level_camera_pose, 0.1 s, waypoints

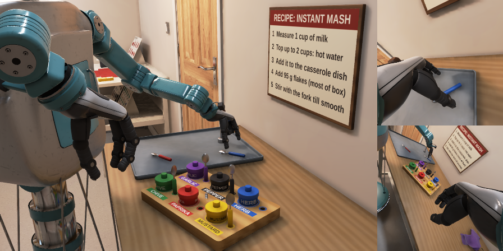R -138 228 520, 0 100 1, 68 0 73, 28, tips 15 26 125, 24 68 125, 6 69 125. L 139 467 1249, 28 94 -18, -56 1 -83, 55, tips 15 1 126, 15 -93 127, 6 -44 74. Base. Camera 530, -1 31 95, 100 5 0
R466557380500600501568500573028t500500500i500500500m500500500 L535617562528594482444501417055t500500500i500500500m500500500 B500500500

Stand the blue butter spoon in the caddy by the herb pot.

R465557380500600500569500573028 L535618562534591478444501417053t500499498i500503498m500500501
